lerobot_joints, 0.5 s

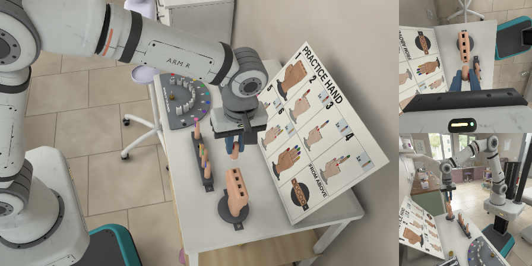R joints 15 19 98 0 62 -91, 558 -137 215, 2 -1 -100, -97 25 -2, 17. Torso joints 439. Camera 286 -492 817, 28 56 -78, 90 -44 1
{"j1.pos": 15.3, "j2.pos": 19.1, "j3.pos": 98.3, "j4.pos": -0.4, "j5.pos": 61.6, "j6.pos": -90.7, "grip.pos": 15, "t1.pos": 439.5}

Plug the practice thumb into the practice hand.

{"j1.pos": 15.0, "j2.pos": 22.6, "j3.pos": 102.6, "j4.pos": -0.4, "j5.pos": 53.8, "j6.pos": -90.3, "grip.pos": 0, "t1.pos": 439.5}
